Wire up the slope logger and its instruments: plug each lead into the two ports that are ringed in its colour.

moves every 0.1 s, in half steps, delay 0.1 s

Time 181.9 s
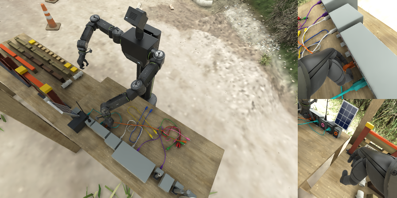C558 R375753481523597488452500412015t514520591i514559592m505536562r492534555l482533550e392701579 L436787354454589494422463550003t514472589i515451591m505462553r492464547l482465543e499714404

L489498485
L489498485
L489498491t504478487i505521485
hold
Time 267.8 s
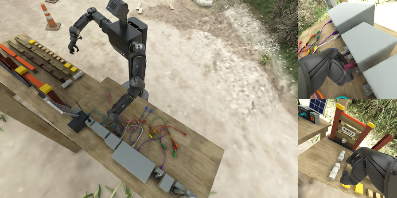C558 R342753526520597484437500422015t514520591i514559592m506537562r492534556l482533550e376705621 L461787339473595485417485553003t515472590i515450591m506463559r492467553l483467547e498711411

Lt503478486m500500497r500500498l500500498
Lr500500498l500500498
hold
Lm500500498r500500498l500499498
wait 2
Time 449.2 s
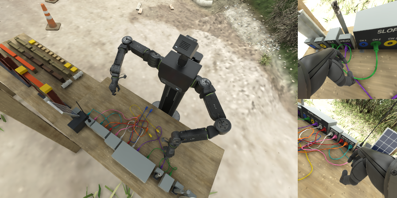C558 R455753416523597487452500412015t514520591i514559592m505537562r491534555l481534549e471704515 L551775305476594522502478597015t514480591i514441592m505463563r492466555l482466549e633702330

L468506546493552505500e491496498
L468506546493552505500
L468504546495552506500
L469504548495552506500
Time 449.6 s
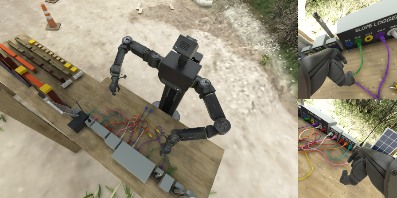C558 R455753416523597487452500412015t514520591i514559592m505537562r491534555l481534549e472704515 L546777312480595525530481594015t514480591i514441592m505463563r492466555l482466549e632702330

L469504548495552506500
L468504546496552507500
L469506545496552507500
L469506545496552507500
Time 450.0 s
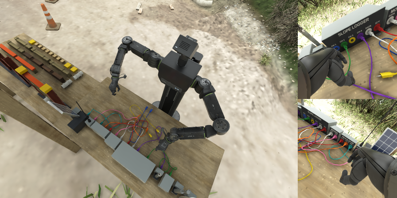C558 R455753416523597487452499412015t514520591i514559592m505537562r491534555l481534549e472704515 L541777319485595528555485582015t514480591i514441592m505463563r492466555l482466549e630702329

L469506545496552507500e477494496
L468504546498552509500e470488495
L468504543498552509500
L468504543498552509500
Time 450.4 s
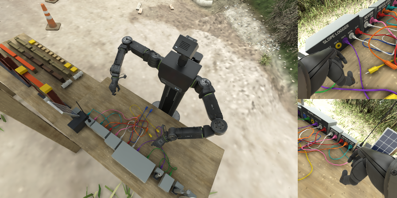C558 R455753416523597487452500412015t514520591i514559592m505537562r491534555l481534549e472704515 L536779326489595530577489563015t514480591i514441592m505463563r492466555l482466549e625701329

L468504543499552510500
L468504546499552510500
L468504546501552508500
L468504546501552508500
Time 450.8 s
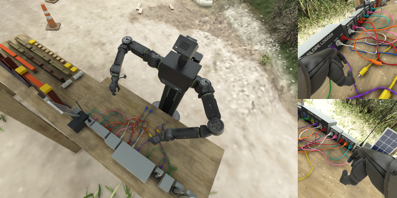C558 R455753416523597487452500412015t514520591i514559592m505537562r491534555l481534549e472705515 L530779333494595531592493539015t514480591i514441592m505463563r492466555l482466549e619700328

L468504546501552508500
L469504545502552510500
L473504540503546508500
L478504534502540507500
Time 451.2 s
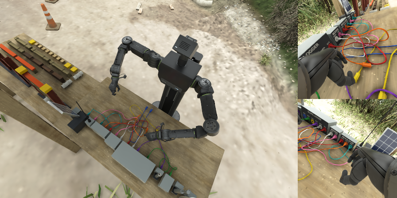C558 R455753416523597487452499412015t514520591i514559592m505537562r491534555l481534549e472705515 L525780340499594533599497512015t514480591i514441592m505463563r492466555l482466549e615707328

L485502527500530506500
L489502519502522504500
L494500513500514503500
hold
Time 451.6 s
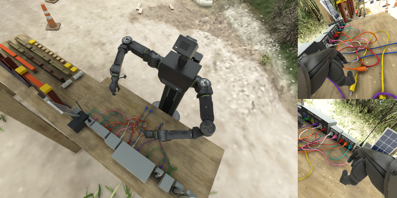C558 R455753416523596487452499412015t514520591i514559592m505537562r491534555l481534549e472705515 L522781344502594534600500495015t514480591i514441592m505463563r492466555l482466549e613712329

hold
hold
hold
L502502504497504500500
L502504507492510501500
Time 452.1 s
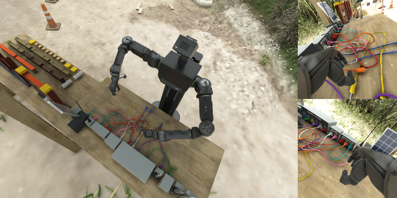C558 R455753416523596487452499412015t514520591i514559592m505537562r491534555l481534549e472705515 L522781345503594534600500492015t514480591i514441592m505463563r492466555l482466549e612712329

L500508516485518503500
L500512521478526504500
L499516528471530506500e476488500
L501520530469534508500e476486500
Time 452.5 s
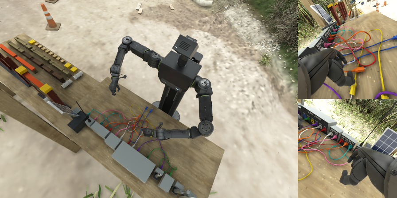C558 R455753416523596487452500412015t514520591i514559592m505537562r491534555l481534549e472705515 L521783347504597523598500481015t514480591i514441592m505463563r492466555l482466549e610711329

L499522528468534509500
L500524524471534509500
L501530517478526507500
L502538513
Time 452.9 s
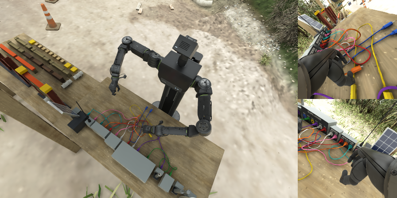C558 R455753416523596487452500412015t514520591i514559592m505537562r491534555l481534549e472704515 L521787350503600507593500463015t514480591i514441592m505463563r492466555l482466549e606710329

L503540505
L503538503
L502530501
L502522501
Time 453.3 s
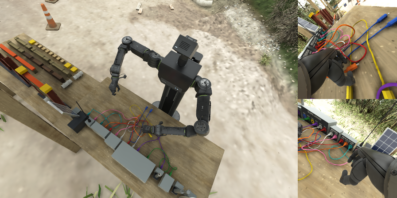C558 R455753416523597487452500412015t514520591i514559592m505537562r491534555l481534549e472704515 L521793351502600504592500461015t514480591i514441592m505463563r492466555l482466549e605714330

hold
L503506500
hold
hold
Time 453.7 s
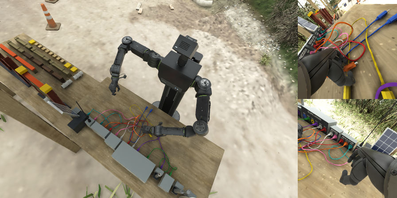C558 R455753416523596487452499412015t514520591i514559592m505537562r491534555l481534549e472704515 L521795351502600504592500461015t514480591i514441592m505463563r492466555l482466549e605715330

hold
Lt500495500i500505500l501501501
hold
Li501505500
Li501505500
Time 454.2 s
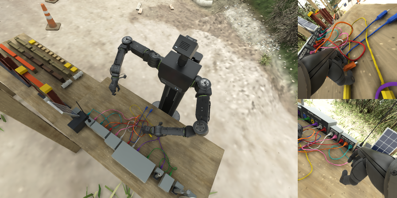C558 R455753416523596487452500412015t514520591i514559592m505537562r491534555l481534549e472704515 L521795351502600504592500461010t514476591i514445592m505463563r492466555l482467550e605715330

Lt500499500i501505500
Lt500498500i500505500
Lt500502500i500502500
Lt501491496i502510495m500500498r500500499l500500499
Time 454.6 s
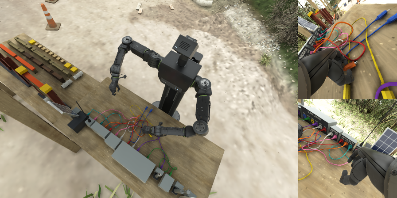C558 R455753416523596487452499412015t514520591i514559592m505537562r491534555l481534549e472704515 L521795351502600504592500461006t514475591i515449592m505463563r492466556l482467550e605715330

Lt502482490i504518488m500500497r500500497l500500498
Lt503475485i505521483
Li504521484m500500497l501500498
Li505521484r500500498l501500498
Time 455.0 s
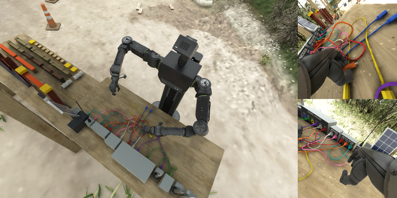C558 R455753416523596487452500412015t514520591i514559592m505537562r491534555l481534549e472704515 L521795351502600504592500461003t514473590i515452591m505463560r492466553l482467548e605715330

Lm500500497r500500498
Lt504477485i505522483r500500498l500500498
hold
Lt504476485i505523483m500500498r500500498l500500498
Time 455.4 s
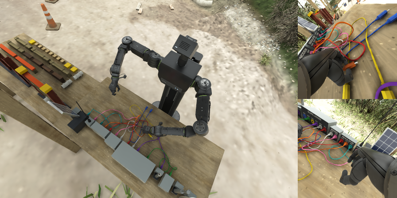C558 R455753416523596487452499412015t514520591i514559592m505537562r491534555l481534549e472704515 L521795351502600504592500461003t514473590i515451592m505463557r492466551l482467546e605715330

hold
hold
Lt504476484i505524482m500500498r500499498l500499499
hold
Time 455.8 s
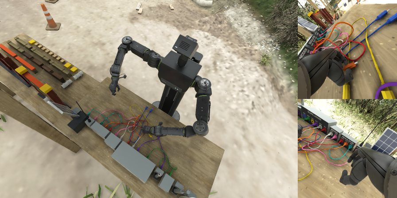C558 R455753416523596487452500412015t514520591i514559592m505537562r491534555l481534549e472704515 L521795351502600504592500461003t514472590i516451592m505463554r492466549l482466544e605715330

L503496500
L504488501
L503474503
L502460501
L502450501
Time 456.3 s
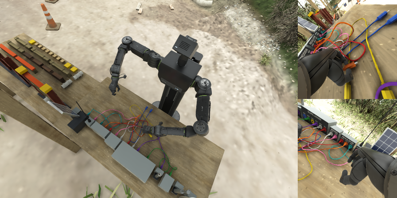C558 R455753416523596487452500412015t514520591i514559592m505537562r491534555l481534549e472704515 L521793351502600504592500461003t514472590i516451592m505463553r492465548l482466543e606713330

L502442501e509460492
L503442500
L503448500
L504462501
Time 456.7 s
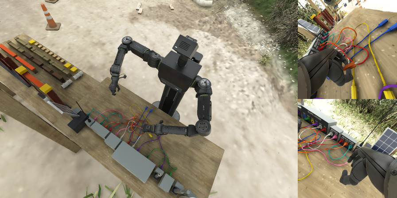C558 R455753416523596487452500412015t514520591i514559592m505537562r491534555l481534549e472705515 L521784351502600504592500461003t514472590i516451592m505463553r492465548l482466543e607707329

hold
hold
hold
L502498501
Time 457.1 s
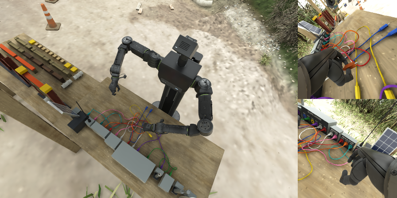C558 R455753416523596487452499412015t514520591i514559592m505537562r491534555l481534549e472705515 L521781351502600504592500461003t514472590i516451592m505463553r492465548l482466543e607706329

hold
L503494500
L507478498500498500500
L512460495502494501500
L514450493503482500500
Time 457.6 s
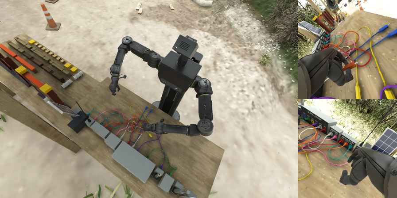C558 R455753416523596487452500412015t514520591i514559592m505537562r491534555l481534549e472705515 L521778350502600505592500462003t514472590i516451592m505463553r492465548l482466543e609705328

L515450492506470500500
L514454493510458498500e524454497
L515458492510454498500e523456498
L518460492510452498500e524460500
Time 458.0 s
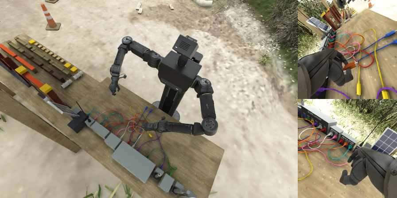C558 R455753416523596487452500412015t514520591i514559592m505537562r491534555l481534549e472704515 L523771349501600509598500480003t514472590i516451592m505463553r492465548l482466543e613698328

L521462491511452499500e528470501
L525464490511450499500
L528466490510450501500
L532470488510450501500
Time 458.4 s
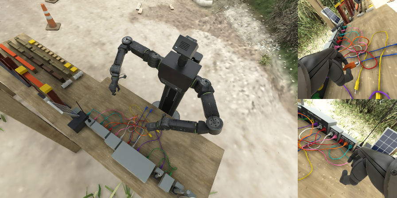C558 R455753416523596487452499412015t514520591i514559592m505537562r491534555l481534549e472705515 L526765348499599514600500506003t514472590i516451592m505463553r492465548l482466543e618694328

L533472486510452504500
L536476486510452504500
L539480486510452504500
L540482484510450504500
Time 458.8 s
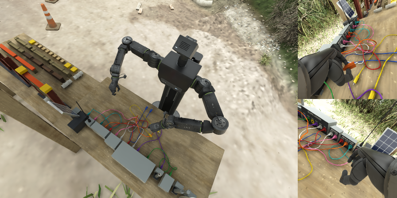C558 R455753416523596487452499412015t514520591i514559592m505537562r491534555l481534549e472705515 L531761346493598518595500532003t514472590i516451592m505463553r492465548l482466543e627696329

L540484484510450504500
L540486484509452505500
L540486484509452505500
L542486486509452505500e542508510
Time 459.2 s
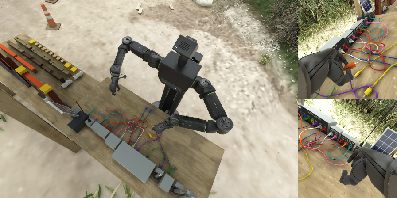C558 R455753416523596487452500412015t514520591i514559592m505537562r491534555l481534549e472705515 L537759343486597521583500556003t514472590i516451592m505463553r492465548l482466543e635698330

L542486486508452507500e537504509
L542486486508452507500e536506513
L540488484506452508500e535508512
L536490486505456507500
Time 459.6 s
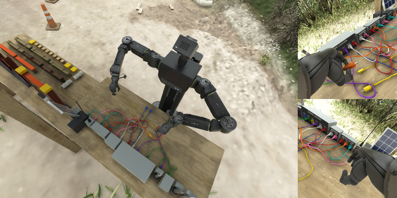C558 R455753416523596487452500412015t514520591i514559592m505537562r491534555l481534549e471705515 L543757341477595520565500576003t514472590i516451592m505463553r492465548l482466543e641699332

L530490489503464505500
L522492493503472505500
L518494494503480503500
L513496498502488501500
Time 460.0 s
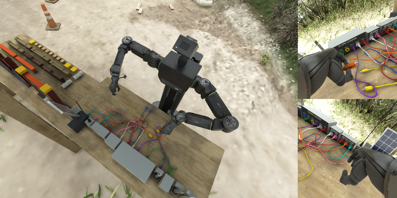C558 R455753416523597487452500412015t514520591i514559592m505537562r491534555l481534549e471705515 L547756339470594517551500586003t514472590i516451592m505463553r492465548l482466543e644700333

hold
hold
hold
hold
B500497500
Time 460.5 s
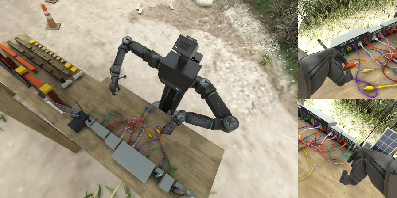C558 R455753416523597487452500412015t514520591i514559592m505537562r491534555l481534549e471705515 L547755339470594517548500588003t514472590i516451592m505463553r492465548l482466543e645700334

B500492499
B500486498
B500480497
B500473496
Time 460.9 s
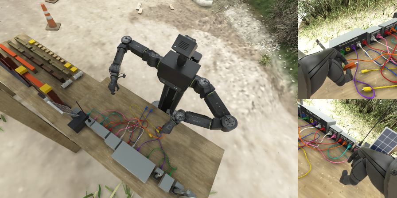C558 R451753419522597487451500413015t514520591i514559592m505537562r491534555l481534549e468705519 L543756342470594517549500587003t514472590i516451592m505463553r492465548l482466543e640700336

B501467495
B501462495
B501458494
B500453493
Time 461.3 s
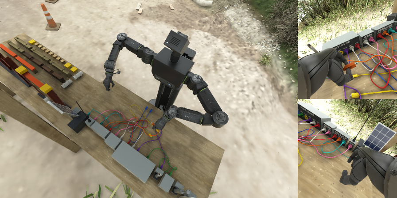C558 R437753429522597487450500413015t514520591i514559592m505537562r491534555l481534549e456705528 L529756350470594517550500587003t514472590i516451592m505463553r492465548l482466543e625700343

L500498503 B500448492
B500444492
B501441492
B501437492
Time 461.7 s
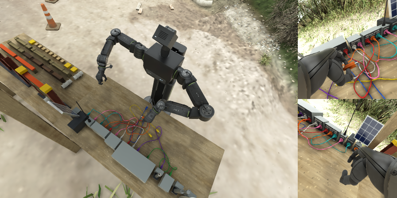C558 R418753445522597486448499414015t514520591i514559592m505537562r491534555l481534549e439705544 L508755364471594518552500585003t514472590i516451592m505463553r492465548l482466543e604700355

B501434491
B500432490
B500431490
B500429490
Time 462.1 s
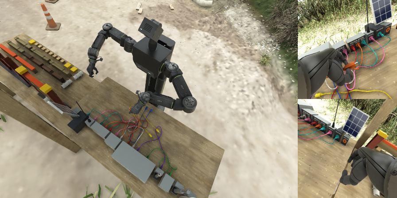C558 R395753465522597485446500416015t514520591i514559592m505537562r491534555l481534549e419705563 L482756382471594519554500584003t514472590i516451592m505463553r492465548l482466543e578700370

B501428490
B501428490
B501429490
B500430490
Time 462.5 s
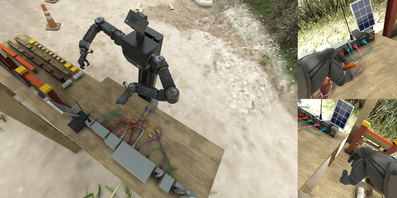C558 R370754487521596485443500418015t514520591i514559592m505537562r491534555l481534549e397705584 L455756401472594520557500582003t514472590i516451592m505463553r492465548l482466543e551700386

B500431490
B500432490
B501435491
B501438491
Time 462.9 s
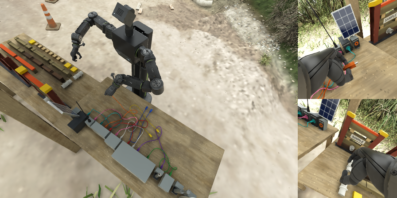C558 R348753509521596484441499419015t514520591i514559592m505537562r491534555l481534549e378705605 L431755421473594520559500581003t514472590i516451592m505463553r492465548l482466543e526700403

B501442492
B500445492
B500449493
B500454493
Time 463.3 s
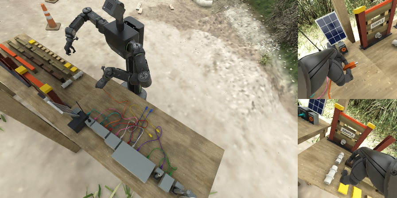C558 R330753526521596484439500420015t514520591i514559592m505537562r491534555l481534549e362705622 L411755437473594521561500579003t514472590i516451592m505463553r492465548l482466543e506700417

B501459494
B501464495
B501469496
B500476497
